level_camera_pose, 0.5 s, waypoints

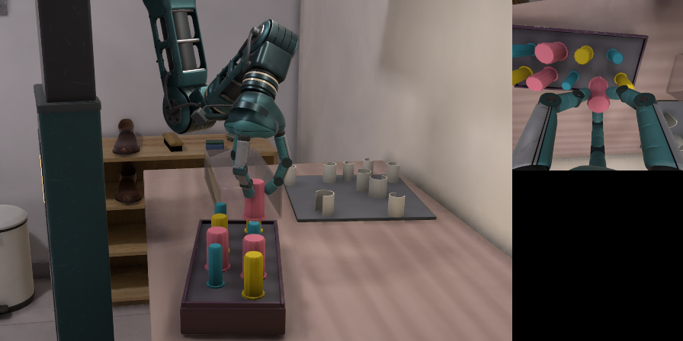R 1 345 1053, 0 100 0, 44 0 90, 28, tips 0 -21 152, 21 12 152, -19 11 152. Base. Camera 1279, 0 29 96, 100 -1 0
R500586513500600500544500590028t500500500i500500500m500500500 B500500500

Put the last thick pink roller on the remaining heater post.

R500591513500600500543500590014t500511495i486492494m514491494
